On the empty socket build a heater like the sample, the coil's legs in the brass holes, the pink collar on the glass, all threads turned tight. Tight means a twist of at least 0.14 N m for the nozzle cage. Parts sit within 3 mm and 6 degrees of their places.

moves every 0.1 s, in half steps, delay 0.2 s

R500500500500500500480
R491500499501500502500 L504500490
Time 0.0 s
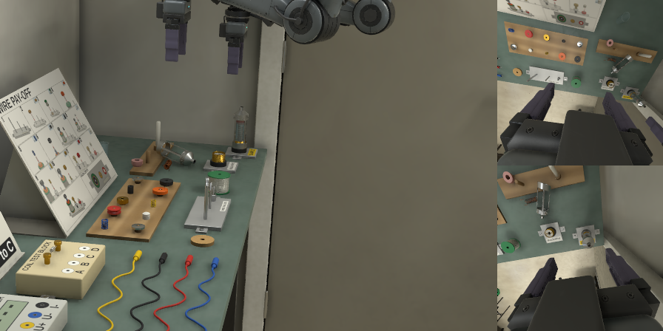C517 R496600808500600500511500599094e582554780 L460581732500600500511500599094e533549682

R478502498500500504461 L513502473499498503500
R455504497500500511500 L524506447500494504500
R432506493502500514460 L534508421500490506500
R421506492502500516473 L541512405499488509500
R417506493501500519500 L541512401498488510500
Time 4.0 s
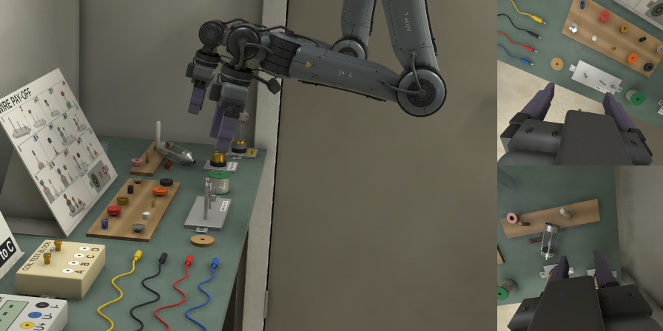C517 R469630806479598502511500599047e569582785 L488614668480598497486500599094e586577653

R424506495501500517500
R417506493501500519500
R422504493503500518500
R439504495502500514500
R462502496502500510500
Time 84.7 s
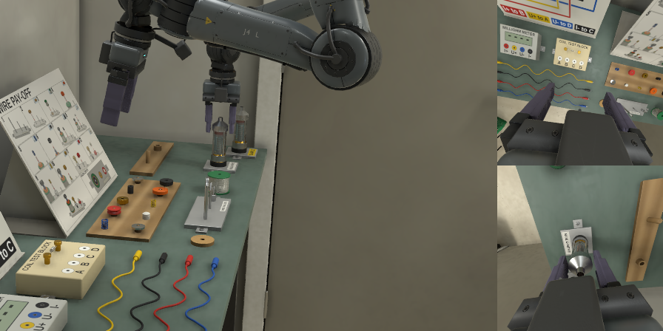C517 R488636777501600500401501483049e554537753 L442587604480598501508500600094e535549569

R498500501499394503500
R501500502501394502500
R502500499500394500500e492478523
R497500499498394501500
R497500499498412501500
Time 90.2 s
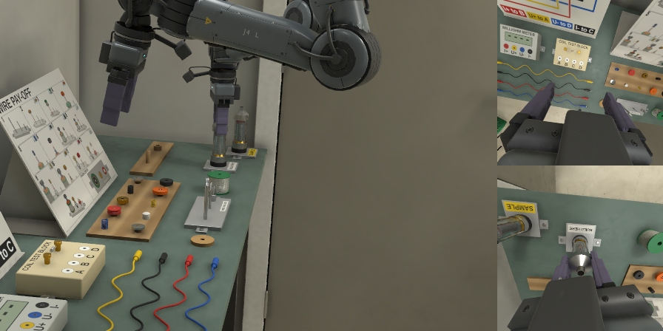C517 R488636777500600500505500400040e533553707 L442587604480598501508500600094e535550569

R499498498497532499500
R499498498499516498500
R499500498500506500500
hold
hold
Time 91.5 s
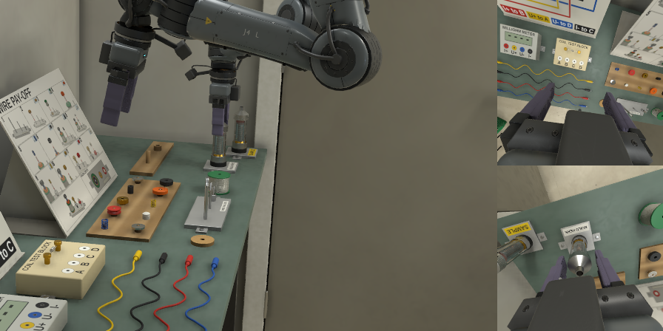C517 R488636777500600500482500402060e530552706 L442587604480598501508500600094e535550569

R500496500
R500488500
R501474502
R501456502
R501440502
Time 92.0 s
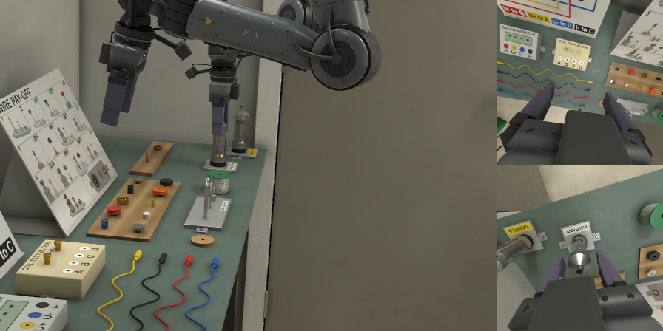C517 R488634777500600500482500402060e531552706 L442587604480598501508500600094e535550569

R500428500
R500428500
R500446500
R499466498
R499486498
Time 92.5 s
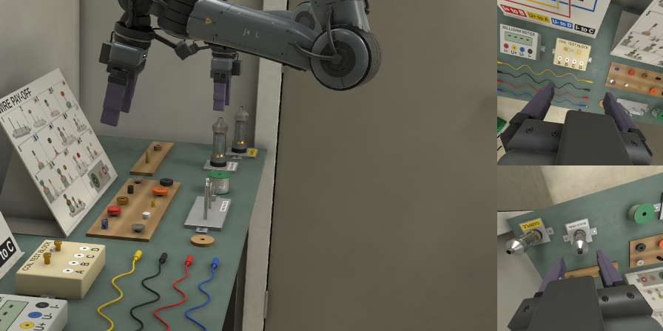C517 R488616777500600500482500402060e542554711 L442587604480598501508500600094e535550569

hold
hold
hold
hold
hold
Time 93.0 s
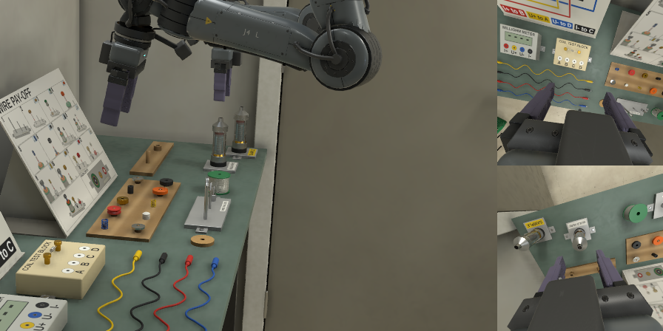C517 R488613777500600500482500402060e543554713 L442587604480598501508500600094e535550569

hold
hold
hold
hold
hold
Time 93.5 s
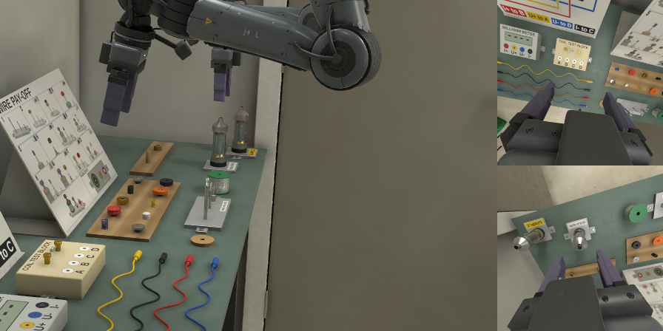C517 R488613777500600500482500402060e543554713 L442587604480598501508500600094e535550569

done
